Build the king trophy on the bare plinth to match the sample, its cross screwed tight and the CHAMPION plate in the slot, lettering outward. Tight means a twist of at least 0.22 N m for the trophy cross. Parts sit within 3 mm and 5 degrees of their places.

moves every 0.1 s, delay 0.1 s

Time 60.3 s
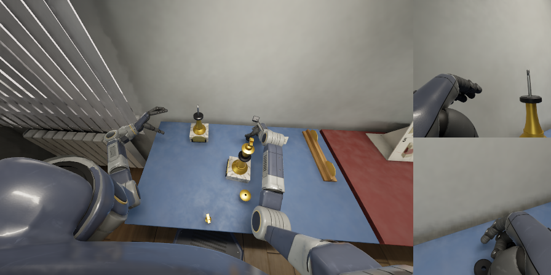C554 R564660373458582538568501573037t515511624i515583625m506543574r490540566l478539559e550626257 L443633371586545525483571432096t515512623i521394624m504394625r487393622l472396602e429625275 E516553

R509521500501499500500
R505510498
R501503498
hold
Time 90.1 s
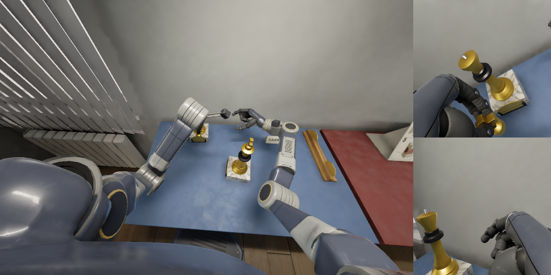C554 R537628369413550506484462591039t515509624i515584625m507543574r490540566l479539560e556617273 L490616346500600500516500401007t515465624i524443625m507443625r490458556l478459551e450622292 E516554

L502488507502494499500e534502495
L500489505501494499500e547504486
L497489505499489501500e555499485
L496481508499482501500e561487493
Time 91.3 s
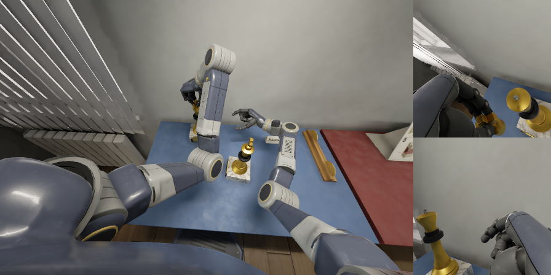C554 R537628369413550506484462591039t515509624i515584625m507543574r490540566l479539560e556617272 L488596370500600499585500448007t515465624i524443625m507443625r490458556l478459551e500597296 E516553

L498505530501483500500e511469513
L498505524501488500500e506474512
L498503516501492500500e502481510
L499501507e501491504
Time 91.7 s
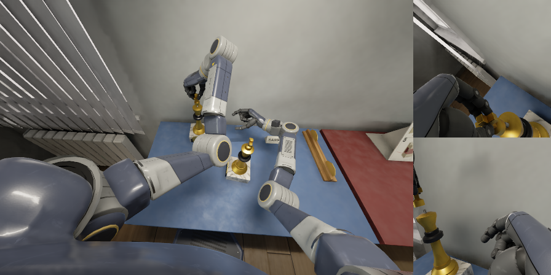C554 R537628368413550506484462591039t515509624i515584625m507543574r490540566l479539560e556617272 L488598379500600499593500463007t515465624i524443625m507443625r490458556l478459551e504586301 E516553

hold
hold
L499498498
L500500498500500501500
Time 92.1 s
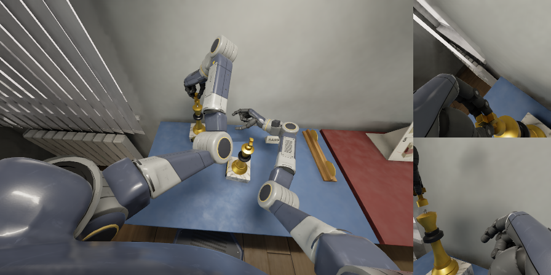C554 R537628369413550506484462591039t515509624i515584625m507543574r490540566l479539560e556617272 L488598380499600500593501463007t515465624i524443625m507443625r490458556l478459551e504585301 E516554

L501504498501500502500
L501506499501500503500
L500505499
L500505498
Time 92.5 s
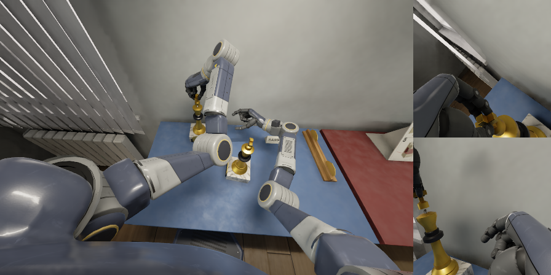C554 R537628369413550506484462591039t515509624i515584625m507543574r490540566l479539560e556617272 L488601380496600501593504463007t515465624i524443625m507443625r490458556l478459551e504587300 E516553

L499505498
L499503499500503500500
L499501499500508500500
L500500499500515500500t501486496m499508496r500499499l500499500
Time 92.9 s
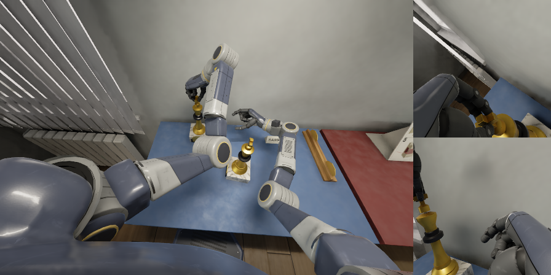C554 R537628369413550506484462591039t515509624i515584625m507543574r490540566l479539560e556617272 L488602380496600501589504455007t516465624i524443626m507443625r490458556l478459551e504589299 E516553

L500500499500524500500
L500500498500534500500
L500500498500543500500
L500500498500549500500
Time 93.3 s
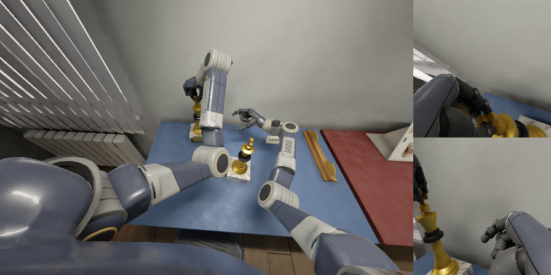C554 R537628369413550506484462591039t515509624i515584625m507543574r490540566l479539560e556617272 L488602380497600502559504420007t516465624i524443626m506444625r490457556l478458551e502598293 E516553

L499500498500552500500
L499500498500554500500t499487496m500507497
L499500498500555500500e488498516
L499500498500555500500
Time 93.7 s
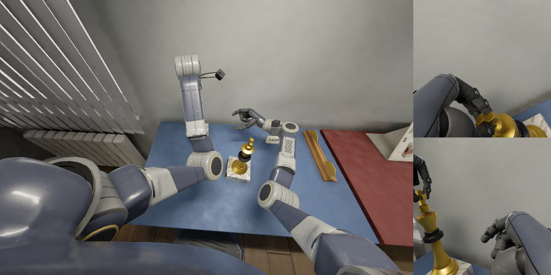C554 R537628369413550506484462591039t515509624i515584625m507543574r490540566l479539560e556617272 L488602380499600504472504404007t515465624i524443626m507443625r490457556l478458551e497601296 E516553

L499500498499555499500
L498500498499555499500
L498500498500555499500e474478534
L498500498500547499500
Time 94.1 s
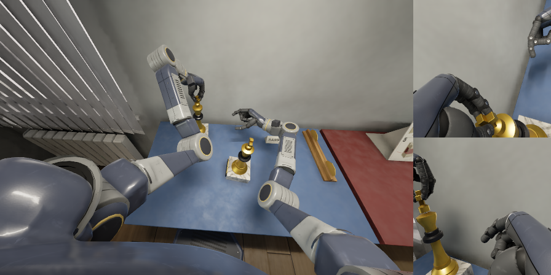C554 R537628369413550506484462591039t515509624i515584625m507543574r490540566l479539560e556617272 L488602380502600503415503447007t515465624i524443626m507443625r490457556l478458551e488594309 E516554

L498500498499531499500
L498500498499518500500
L498500498499513500500
L496499499500512500500e510475507
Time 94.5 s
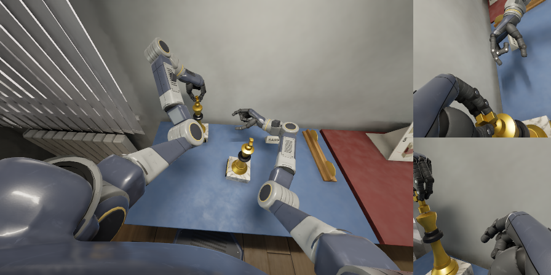C554 R537628368413550506484462591039t515509624i515584625m507543574r490540566l479539560e556617272 L488602380503600502402504482007t515465624i524442626m507443625r490457556l478458551e482589315 E516553

L497500499499513500500e522459506
L500501498499514500500e517459505
L499500498500513501500e507469505
L498500498500515501500t499490497i499507498m499506498e499472508
